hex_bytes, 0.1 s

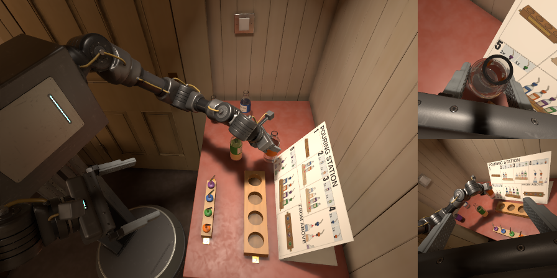R -173 429 231, 73 40 55, 46 31 -83, 110. L 191 778 594, 62 75 21, 31 1 -95, 53. Base. Camera 944, -6 77 63, 100 8 0

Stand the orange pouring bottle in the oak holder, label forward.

8008008008008008000007528CB77687E7F17719E3800800800
